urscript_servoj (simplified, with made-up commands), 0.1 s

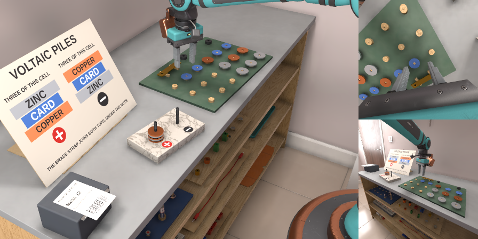R joints -14 12 95 0 73 22, 746 178 88, -1 1 -100, 14 99 1, 49. Camera -182 1039 775, 60 -54 -59, -67 -75 1
servoj([-0.2520, 0.2102, 1.6570, 0.0084, 1.2772, 0.3907])
rq_move(142)

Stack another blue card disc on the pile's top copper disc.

servoj([-0.2280, 0.2266, 1.6936, 0.0001, 1.2223, 0.3686])
